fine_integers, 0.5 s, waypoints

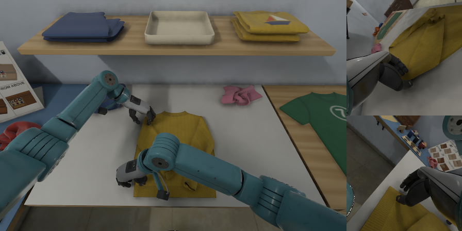R 313 126 24, 0 0 -100, 3 100 0, 24, tips 15 27 124, 21 66 126, 4 66 125. L 563 127 29, 0 0 -100, 0 100 0, 26, tips 15 -27 124, 21 -67 126, 4 -68 125. Base. Head 0 50. Camera 144 0 564, 65 0 -76, 0 -100 0
31252,12562,2442,-510,-31395,25,2362,1469,2747,12418,2111,6611,12551,403,6607,12526,56259,12748,2892,43,31416,45,2590,1517,-2662,12423,2097,-6725,12557,440,-6780,12516,0,0,0,-5,8669

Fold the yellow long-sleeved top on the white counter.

31278,12540,1148,-518,-31395,19,2334,1481,2712,12425,2107,6639,12518,405,6599,12529,56264,12763,1808,31,31403,45,2668,1535,-2671,12425,2095,-6718,12559,443,-6826,12528,8,1,0,-12,8644
